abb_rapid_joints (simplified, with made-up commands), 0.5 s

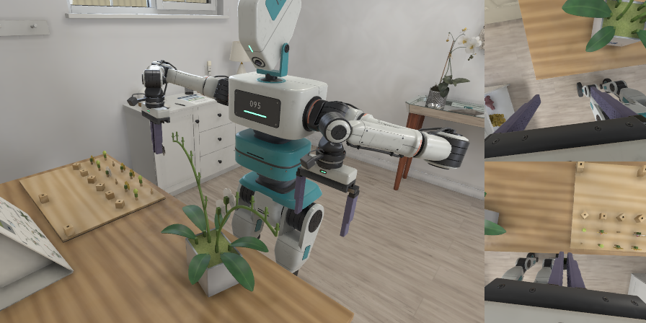R joints 116 68 -102 125 -77 94 62, 364 -286 243, 4 0 -100, -11 -99 0, 9. L joints 127 93 -112 136 -80 101 -135, 280 359 218, 0 0 -100, 0 -100 0, 128. Torso joints 393. Base. Camera 929 673 713, -66 -61 -43, -69 72 2
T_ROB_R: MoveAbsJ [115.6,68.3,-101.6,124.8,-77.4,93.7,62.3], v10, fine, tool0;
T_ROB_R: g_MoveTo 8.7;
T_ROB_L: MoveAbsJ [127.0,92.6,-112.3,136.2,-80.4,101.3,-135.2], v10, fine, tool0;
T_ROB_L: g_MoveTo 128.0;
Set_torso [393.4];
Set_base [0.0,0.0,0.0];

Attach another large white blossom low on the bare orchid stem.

T_ROB_R: MoveAbsJ [119.6,41.8,-97.4,120.6,-66.1,89.0,85.9], v300, fine, tool0;
T_ROB_R: g_MoveTo 0.0;
T_ROB_L: MoveAbsJ [127.1,92.7,-112.2,136.1,-80.3,101.4,-135.3], v10, fine, tool0;
